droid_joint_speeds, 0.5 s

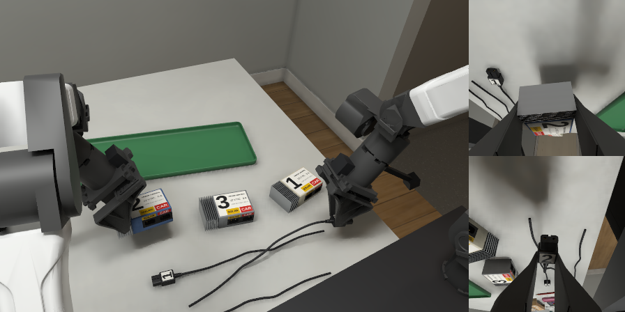R joints 8 -7 147 30 60 -60, 263 -219 72, 8 52 -85, -95 30 10, 21. L joints 15 40 84 58 56 -79, 443 140 76, -17 -53 -83, 99 -9 -14, 60. Camera -41 231 667, 61 -41 -68, -50 -86 7

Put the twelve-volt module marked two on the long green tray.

[-0.32, 0.21, -0.30, -0.14, -0.69, 0.81, 0.85, 0.07, 0.09, -0.39, 0.30, -0.21, 1.22, 0.34]
